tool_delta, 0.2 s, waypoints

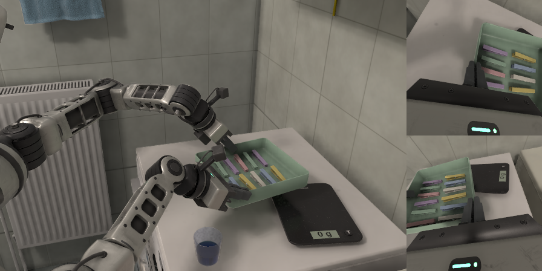R 92 525 706, 79 49 38, 43 0 -90, 2. L 77 526 917, 57 77 28, 43 1 -90, 2. Camera 625, 0 47 88, 100 0 0

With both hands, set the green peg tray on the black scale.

R520558538494501503498 L550571542495501506498
